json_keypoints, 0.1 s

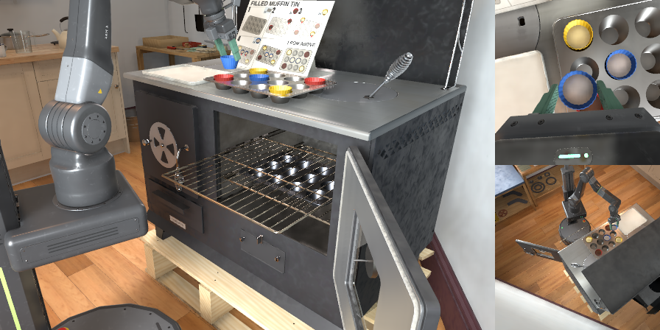R 599 242 1101, 40 7 -92, 16 -99 -1, 66. Base. Camera -34 -954 1294, 46 79 -40, 86 -51 0
{"arm": {"points": [551.0, 233.7, 1211.0, 591.8, 284.5, 1101.5, 605.3, 200.0, 1100.8]}, "base": [0.0, 0.0, 0.000]}

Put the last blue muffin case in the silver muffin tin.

{"arm": {"points": [574.1, 192.0, 1211.3, 622.2, 231.8, 1101.3, 622.7, 152.3, 1101.5]}, "base": [0.2, -0.2, 0.000]}
